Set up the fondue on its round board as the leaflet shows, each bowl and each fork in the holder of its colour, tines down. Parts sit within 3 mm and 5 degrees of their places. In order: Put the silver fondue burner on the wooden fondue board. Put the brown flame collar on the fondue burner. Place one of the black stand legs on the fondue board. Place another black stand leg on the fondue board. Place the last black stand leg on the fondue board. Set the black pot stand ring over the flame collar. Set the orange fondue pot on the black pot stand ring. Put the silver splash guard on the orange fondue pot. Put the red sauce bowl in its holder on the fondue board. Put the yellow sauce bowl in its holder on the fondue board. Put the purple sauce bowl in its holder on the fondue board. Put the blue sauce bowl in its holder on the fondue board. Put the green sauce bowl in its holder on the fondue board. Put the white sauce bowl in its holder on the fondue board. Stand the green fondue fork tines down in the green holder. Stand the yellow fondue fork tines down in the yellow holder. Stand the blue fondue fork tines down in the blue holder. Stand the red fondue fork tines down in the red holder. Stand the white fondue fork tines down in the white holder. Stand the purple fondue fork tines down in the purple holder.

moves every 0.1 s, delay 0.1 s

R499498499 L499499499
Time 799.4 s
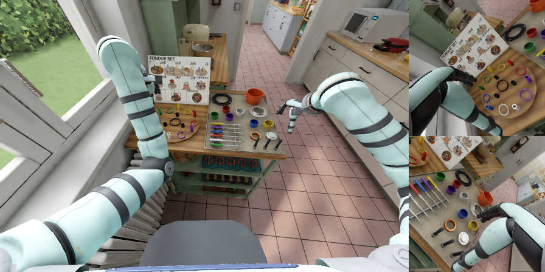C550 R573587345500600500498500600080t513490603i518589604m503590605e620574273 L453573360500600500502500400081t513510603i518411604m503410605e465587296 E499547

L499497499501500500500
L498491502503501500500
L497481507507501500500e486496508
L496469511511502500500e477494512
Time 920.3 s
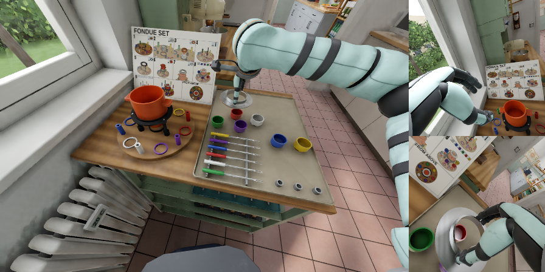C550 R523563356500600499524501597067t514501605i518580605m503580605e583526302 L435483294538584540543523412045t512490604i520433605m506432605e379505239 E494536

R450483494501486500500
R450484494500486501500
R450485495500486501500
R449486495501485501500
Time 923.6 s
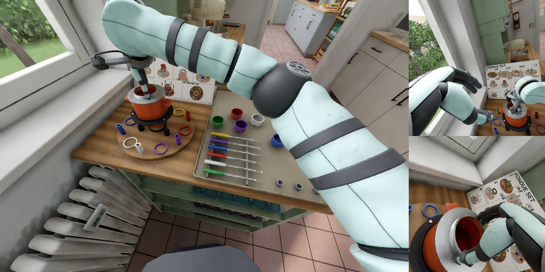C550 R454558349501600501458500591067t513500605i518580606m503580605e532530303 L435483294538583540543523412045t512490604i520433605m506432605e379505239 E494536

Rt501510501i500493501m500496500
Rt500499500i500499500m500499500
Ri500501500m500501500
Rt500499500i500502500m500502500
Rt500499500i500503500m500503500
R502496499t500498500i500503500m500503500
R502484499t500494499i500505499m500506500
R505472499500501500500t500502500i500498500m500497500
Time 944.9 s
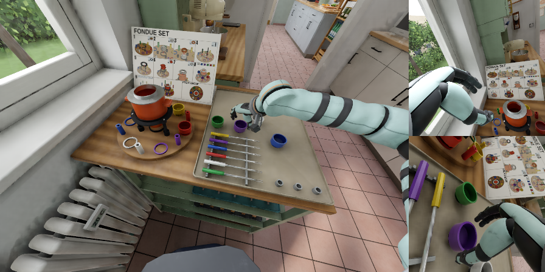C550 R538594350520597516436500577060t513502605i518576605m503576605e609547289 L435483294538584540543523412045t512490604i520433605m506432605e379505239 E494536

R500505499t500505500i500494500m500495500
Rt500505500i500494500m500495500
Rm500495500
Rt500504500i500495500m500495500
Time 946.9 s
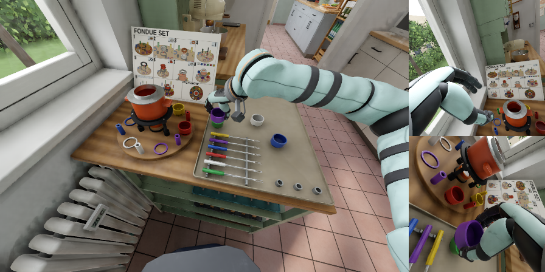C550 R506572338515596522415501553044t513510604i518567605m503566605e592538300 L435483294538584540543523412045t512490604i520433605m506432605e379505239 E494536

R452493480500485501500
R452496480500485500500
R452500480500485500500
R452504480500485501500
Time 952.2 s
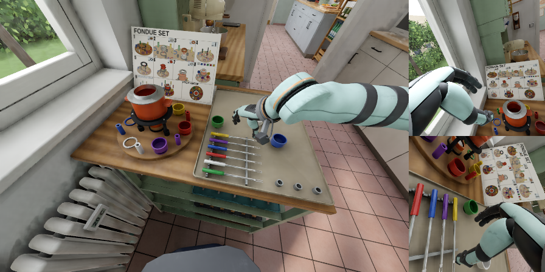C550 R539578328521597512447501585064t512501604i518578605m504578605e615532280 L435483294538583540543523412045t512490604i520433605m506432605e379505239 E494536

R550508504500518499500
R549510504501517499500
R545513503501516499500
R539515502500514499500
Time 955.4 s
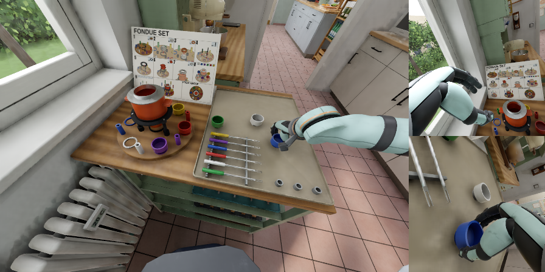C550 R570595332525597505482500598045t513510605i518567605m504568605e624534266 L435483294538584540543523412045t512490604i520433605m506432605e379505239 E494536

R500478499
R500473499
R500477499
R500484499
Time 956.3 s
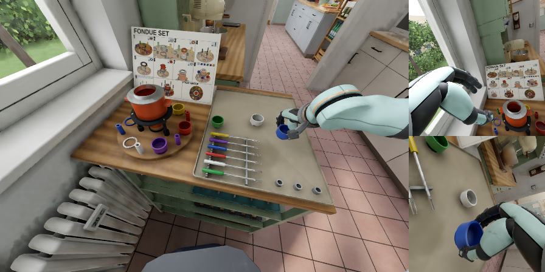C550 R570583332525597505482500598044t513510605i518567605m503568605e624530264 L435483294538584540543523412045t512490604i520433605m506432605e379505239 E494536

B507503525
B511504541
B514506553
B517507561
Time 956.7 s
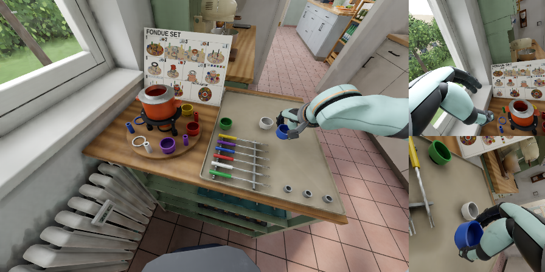C549 R570584332525597505482500598044t513510605i518567605m503568605e622530269 L435483295537584540543523412045t512490604i520433605m506432605e377505238 E494536

B517507562
B515506557
B513505547
B509503533
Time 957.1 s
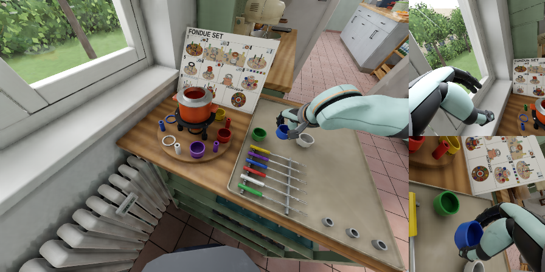C550 R571583332525597504483500598044t513510605i518567605m503568605e624529266 L435483294538584540543523412045t512490604i520433605m506432605e378505237 E494536

B504502516
hold
hold
hold
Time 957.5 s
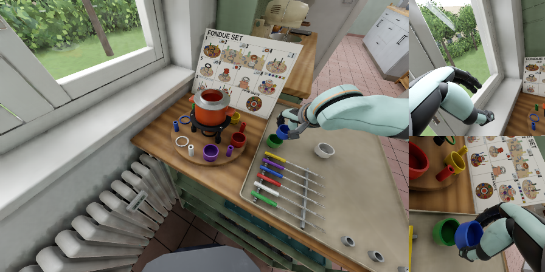C550 R570583332525597505483500598044t513510605i518567605m503568605e625530264 L435483294538583540543523412045t512490604i520433605m506432605e379505239 E494536

hold
hold
hold
hold
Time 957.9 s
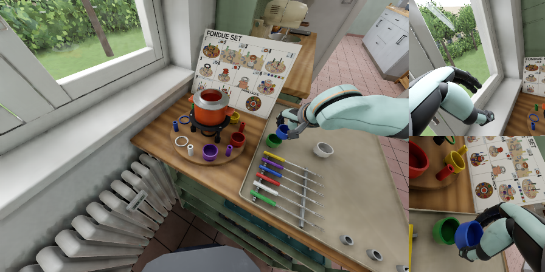C550 R570583332525597504483500598044t513510605i518567605m503568605e624530264 L435483294538584540543523412045t512490604i520433605m506432605e379505239 E494536

hold
R498482499
R494466501
R483459504500502500500
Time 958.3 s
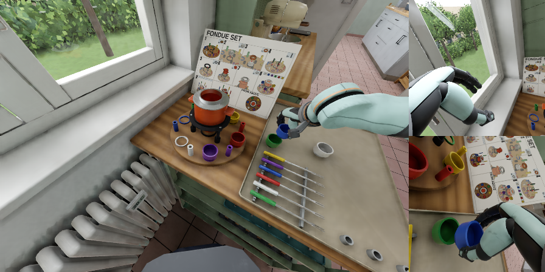C550 R570578332525597505483500598044t513510605i518567605m503568605e624528264 L435483294538584540543523412045t512490604i520433605m506432605e379505239 E494536

R472458508500503500500
R462462511500504500500
R457466512500504500500
R454470513500504499500
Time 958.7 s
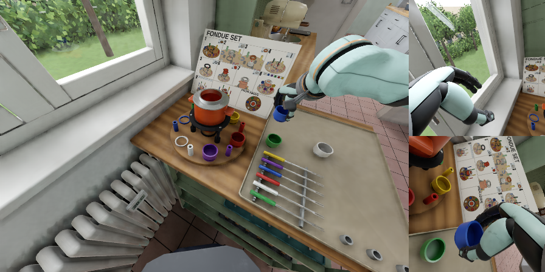C550 R556562336525597503488500599044t513510605i517567605m503568605e613526280 L435483294537584540543523412045t512490604i520433605m506432605e379505239 E494536

R453473513501505499500
R451476513501505500500
R450479514501505500500
R450483514501505500500
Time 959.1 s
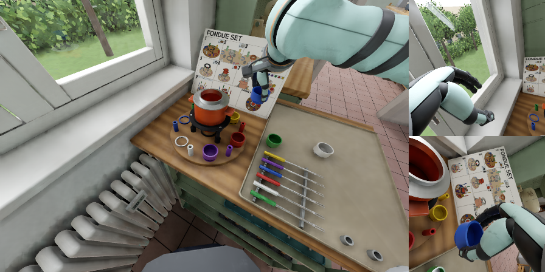C550 R535551343526597501495501600044t513510605i518567605m503568605e592518295 L435483294538584540543523412045t512490604i520433605m506432605e379505239 E494536

R450486514501505500500
R449489515501505501500
R449492515501505501500
R449497515501505500500
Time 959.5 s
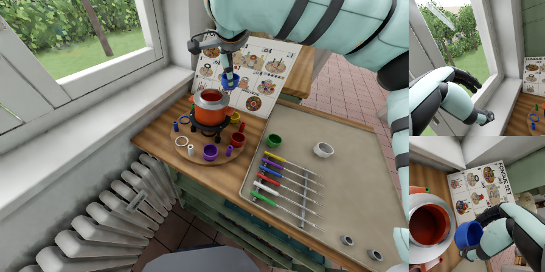C550 R512545350526597498504501600044t513510605i517567605m503568605e566513302 L435483294538584540543523413045t512490604i520433605m506432605e379505239 E494536

R449503515501505500500
R451511515501504501500
R454520514501504501500
R464532511502503501500
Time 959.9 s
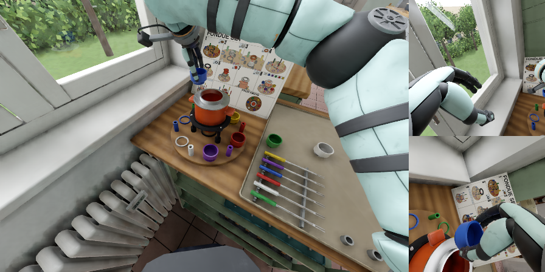C550 R489548356526596496512501599044t513510605i517567605m503568605e539517302 L435483294538584540543523413045t512490604i520433605m506432605e379505239 E494536

R475544508502502501500
R489551505
R498554502
R502553500
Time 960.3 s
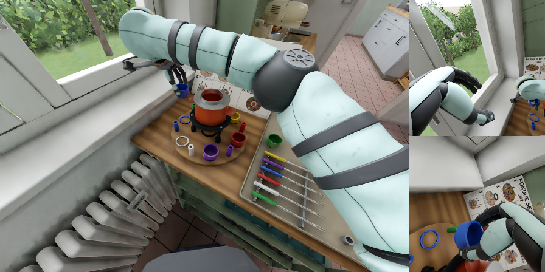C550 R479568360526596496515500599044t513510605i517567605m503568605e532530303 L435483294538583540543523412045t512490604i520433605m506432605e380505239 E494536

R502548499
R501536498
R501522498
R502510499
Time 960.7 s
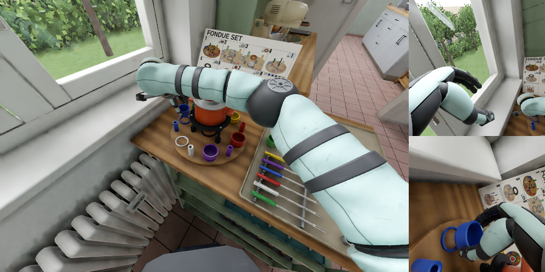C550 R479587359526597496514500599044t513510605i517567605m503568605e532539304 L435483294538583540543523412045t512490604i520433605m506432605e379505238 E494536

R502502499
hold
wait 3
R502498499
R503498498
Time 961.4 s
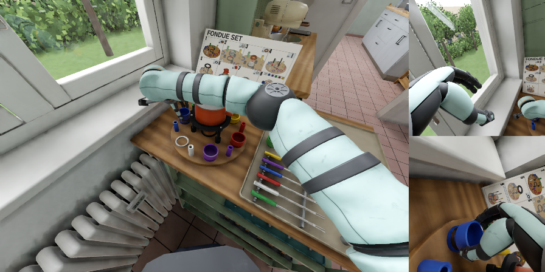C550 R479589360526597497514500599044t513510605i518567605m503568605e533539305 L435483294538583540543523412045t512490604i520433605m506432605e379505239 E494536

R503498498
hold
hold
R501502499500500501500
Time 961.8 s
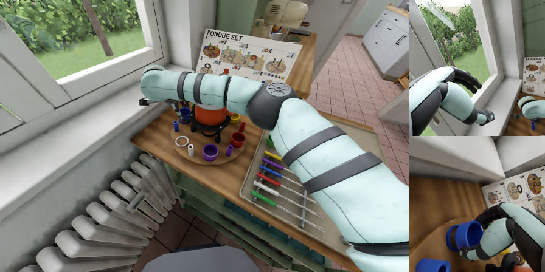C550 R480589360526597497514500599044t513510605i518567605m503568605e533539305 L435483294538583540543523412045t512490604i520433605m506432605e379505239 E494536

R501505499
R501506498
R501505498
R501502499
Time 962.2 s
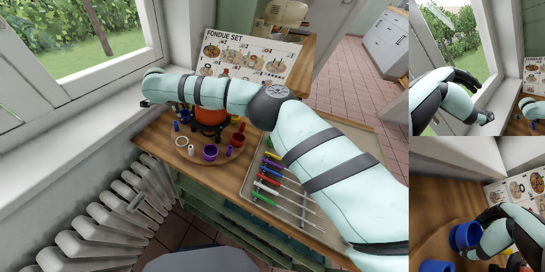C550 R480592360525597496514500599044t513510605i517567605m503568605e533541305 L435483294538583540543523412045t512490604i520433605m506432605e379505239 E494536

hold
hold
R502498498500501501500t500514499i499490499m501495499
Rt500505500i500497500m500498500
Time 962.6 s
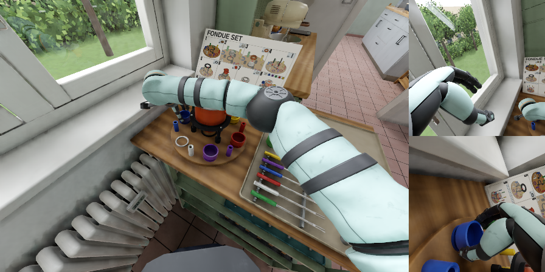C550 R480592360524597496515500599045t513510605i517567605m503568605e533541305 L435483294538583540543523412045t512490604i520433605m506432605e379505239 E494536

R501498499500500500500t500499500i500501500m500501500
Rt500499500i500502500m500502500
Rt500499500i500502500m500502500
R501496499t500498500i500502500m500503500
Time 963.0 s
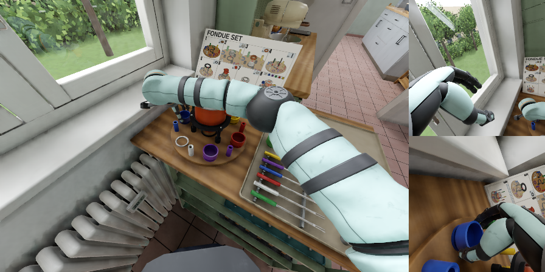C550 R480592360525597496515500599049t512508605i517569605m503570605e533541305 L435483294538583540543523412045t512490604i520433605m506432605e379505239 E494536

R502484499t500495500i500506500m500506500
R502470498t500494500i500507500m500507500
R502457498
R502449499
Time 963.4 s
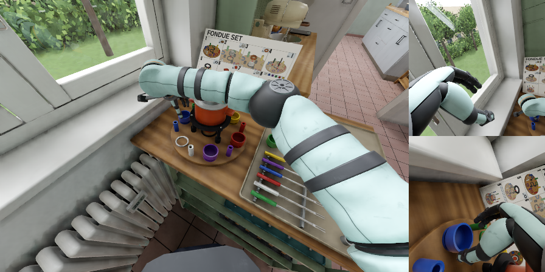C550 R480581360524597496515500599061t512502605i518576606m503576606e534535305 L435483294538583540543523412045t512490604i520433605m506432605e379505239 E494536

R503445499i500502500m500502500
R505446497500499500500
R515451493500496500500
R528457490500493500500
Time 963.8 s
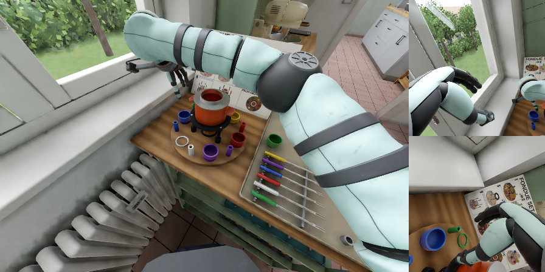C550 R483558359524597497512500599063t512501605i518578606m503578606e537523303 L435483294538583540543523412045t512490604i520433605m506432605e380505239 E494536

R541469486500490500500
R549482483500488500500
R552493482499487499500
R552501482499487499500
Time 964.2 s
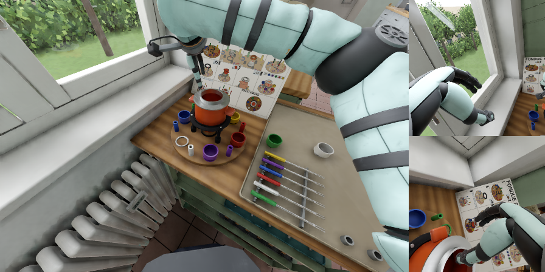C550 R502549352524597503494499600064t512501605i518578606m503578606e563518304 L435483294538583540543523412045t512490604i520433605m506432605e379505239 E494536

R551507482499488500500
R551511482499488499500
R551515482498487499500
R550518482498488500500
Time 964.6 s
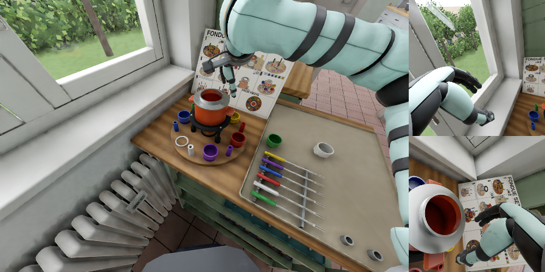C550 R524554345524597508474499597064t512501605i518578606m503578606e591524298 L435483294538583540543523412045t512490604i520433605m506432605e379505239 E494536

R548521482499488500500
R547524483499488499500
R546526484499489499500
R544528484499489500500
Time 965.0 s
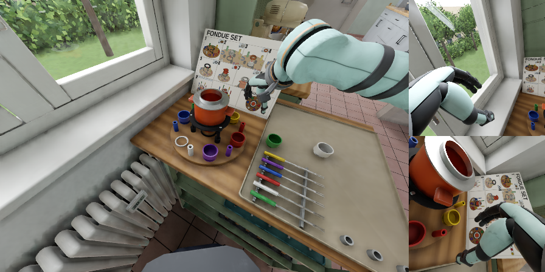C550 R545564338523597512457499590064t512501605i518578606m503578606e613532283 L435483294538583540543523412045t512490604i520433605m506432605e379505239 E494536

R542531484499489500500
R539534485499490500500
R533536488500492500500
R526536490500493500500
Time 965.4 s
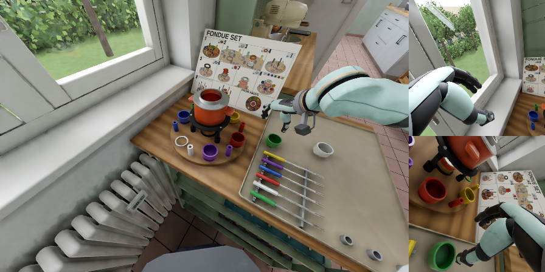C550 R561580333520597515444499583064t512501605i518578606m503578606e625532263 L435483294538583540543523412045t512490604i520433605m506432605e379505239 E494536

R515529493
R506520497499499500500
R502510499
R500502499500500500500
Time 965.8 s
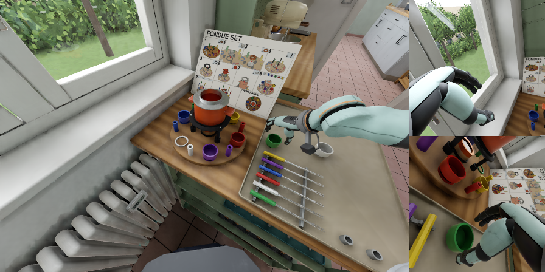C550 R566590331520597515441500581064t512501605i518578606m503578606e627533259 L435483294538584540543523412045t512490604i520433605m506432605e379505239 E494536

hold
hold
hold
hold
R499499499
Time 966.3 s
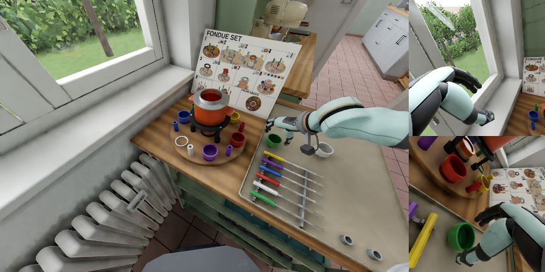C550 R566590331520597515441500581064t512501605i518578606m503578606e627533259 L435483294538584540543523412045t512490604i520433605m506432605e379505239 E494536

R498499499
hold
hold
hold
R501505500500499499500
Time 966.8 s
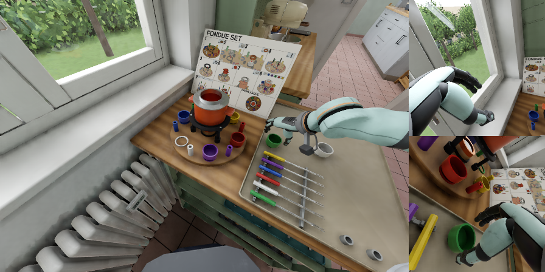C550 R565590331520597515441500581064t512501605i518578606m503578606e627533260 L435483294538584540543523412045t512490604i520433605m506432605e379505239 E494536

R502511501t500502500i500499500m500498500
R501511501t500504500i500496500m500495500
R500509500501500500500
Rt500504500i500496500m500495500
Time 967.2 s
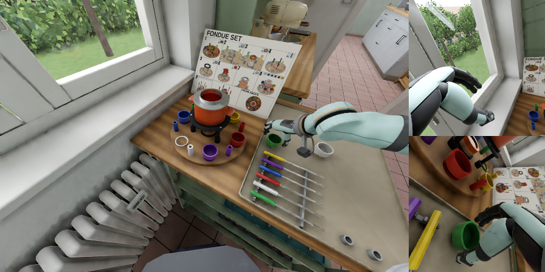C550 R566595332521597515440500580059t512503605i518576606m503575606e627535261 L435483294538584540543523412045t512490604i520433605m506432605e379505239 E494536

R500500499t500504500i500496500m500495500
Ri500496500m500495500
Rt500503500i500496500m500495500
Rt500504500i500496500m500495500
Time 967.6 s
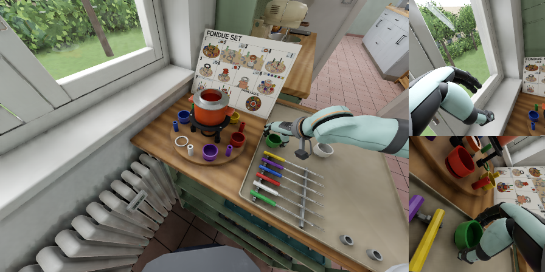C550 R566596332521597516440500580050t512507605i517571606m503569606e627536261 L435483294538584540543523412045t512490604i520433605m506432605e379505239 E494536

Ri500496500m500495500
Rt500499500i500496500m500500499
Rt500504500i500498500m500498499
Rt501511499i500495499m500496499
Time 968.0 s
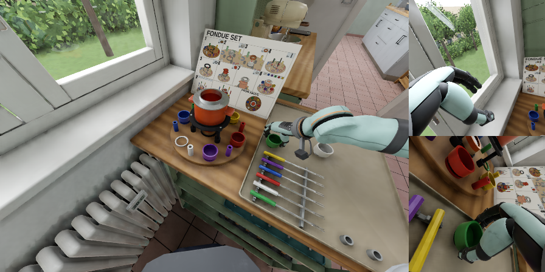C550 R566596332521597516440500580048t512507605i518568606m503567605e627536261 L435483294538584540543523412045t512490604i520433605m506432605e379505239 E494536

R500497499t501519498i500491499m500494499
R500488499t501519498i500490499
R498478500500499500500t501519497i500488498m500492498
R490466505500495500500
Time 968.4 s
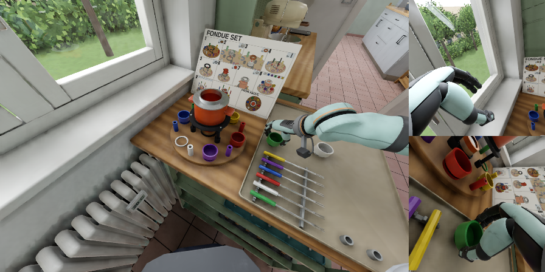C550 R566591332521597516440500580045t513510605i518568605m503567605e627534260 L435483294538584540543523412045t512490604i520433605m506432605e379505239 E494536

R483457511500491500500
R476456516500488500500
R471460519500486500500e485505530
R468463521500484500500e481505536
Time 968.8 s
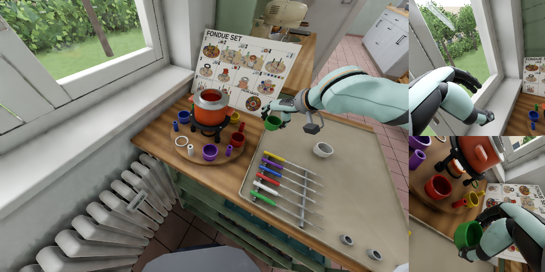C549 R555574339518597519427500568044t513509604i518567605m503566605e622534270 L435483294538584540543523412045t512490604i520433605m506432605e379505239 E494536

R466466523501483500500e475504539
R464470524501482500500e471506540
R463472524501482500500
R463476524501482500500
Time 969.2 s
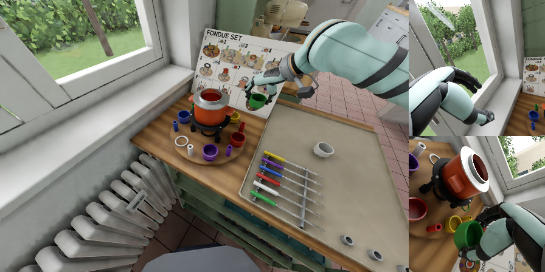C550 R539560350512597523411501545044t513509604i518567605m503566605e610536286 L435483294538584540543523412045t512490604i520433605m506432605e379505239 E494536

R463480525501482500500
R463485525501482501500
R464490525501482501500
R464496525501482500500
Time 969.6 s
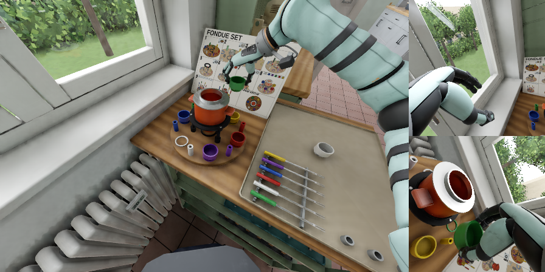C550 R523553361505597525402500518044t513509604i518567605m503566605e591536300 L435483294538584540543523412045t512490604i520433605m506432605e379505239 E494536

R464503524501482500500
R467516523501484500500
R472530520501486500500
R483543513502491500500
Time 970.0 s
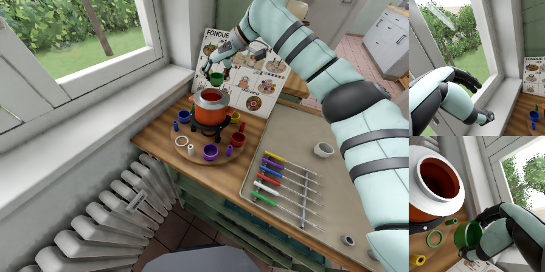C550 R507560372498597525400500491044t513509604i518567605m503566605e569540308 L435483294538584540543523412045t512490604i520433605m506432605e379505238 E494536

R493550505502496500500
R500550501
R502545500
R501534499
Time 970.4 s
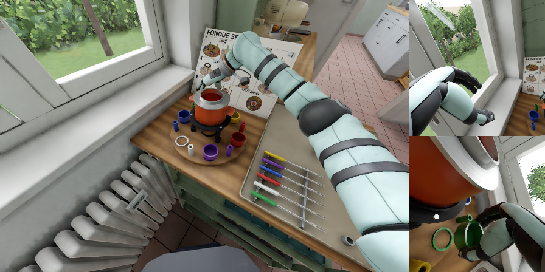C550 R505582374497597526401500488044t513509604i518567605m503566605e568552308 L435483294538584540543523412045t512490604i520433605m506432605e379505238 E494536

R501522498
R501510498t500519497i499489499m501492499
hold
hold
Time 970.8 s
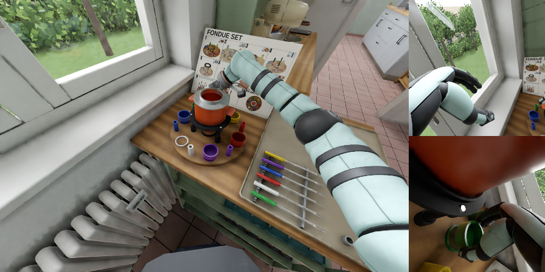C550 R505589374497596526401500488044t513509604i518567605m504566605e569556307 L435483294538583540543523412045t512490604i520433605m506432605e379505238 E494536

hold
R501499499
R501501499
R502504498499500500500
R502506498
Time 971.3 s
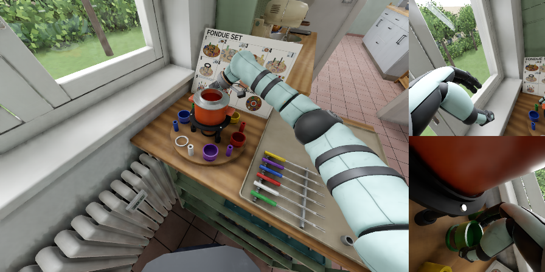C550 R505590374497597526401500488044t513509604i518567605m504566605e568557307 L435483294538583540543523412045t512490604i520433605m506432605e379505238 E494536

R502506498e498501500
R501504498e498499500
hold
hold
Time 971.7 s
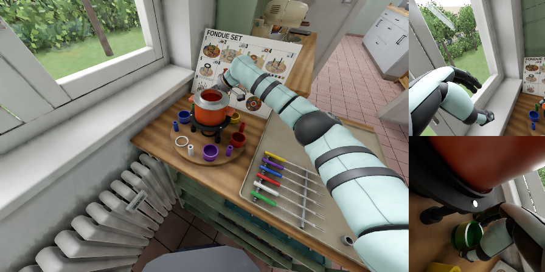C550 R505593374497597525401500488044t513509604i518567605m504566605e569557307 L435483294538583540543523412045t512490604i520433605m506432605e379505238 E494536

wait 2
Rt500510499i500494499m500496499
Rt500501500i500500501m500499500
Rt500499500i500501500m500501500
Rt500499500i500502500m500502500
Rt500498500i500502500m500503500
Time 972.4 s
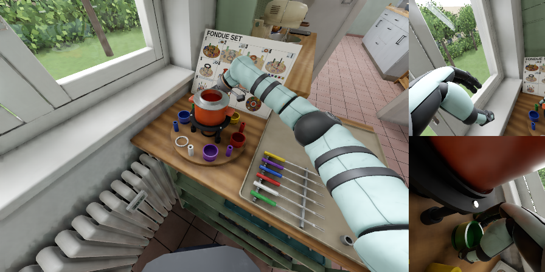C550 R506593374497597525401500488049t512507604i518569606m503568606e569557307 L435483294538583540543523412045t512490604i520433605m506432605e379505239 E494536

R501496499t500498500i500503500m500503500
R501484499t500493500i500507500m500508500
R501469498t500495500
R503457497500502500500t500497500
R508452495500505500500t500499500i500503500m500503500
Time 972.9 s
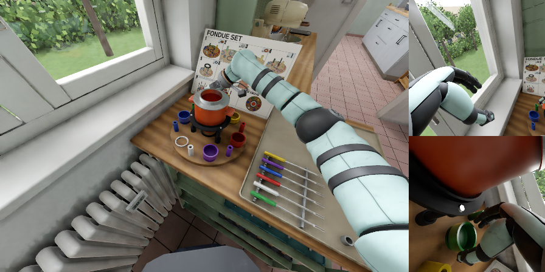C550 R506584374497597525401500488061t512502604i518575606m503575606e569551308 L435483294538584540543523412045t512490604i520433605m506432605e379505238 E494536

R516457490500511500500
R524466486500516500500
R528476485500518500500
R529484485500518500500
